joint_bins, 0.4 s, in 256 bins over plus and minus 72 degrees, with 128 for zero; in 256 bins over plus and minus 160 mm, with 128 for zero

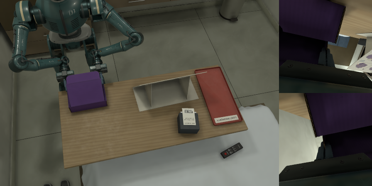R joints 80 13 -134 118 -13 -109 128, 448 -60 913, 99 2 -12, -2 100 -1, 2. L joints 69 41 -122 128 -29 -95 114, 443 154 912, 98 1 -19, -1 100 1, 2. Torso joints 404. Base. Camera 1333 138 2283, -48 15 -86, 24 97 4

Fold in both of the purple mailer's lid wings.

126 129 128 127 124 127 126 0 125 128 129 127 124 128 127 1 128 128 128 128
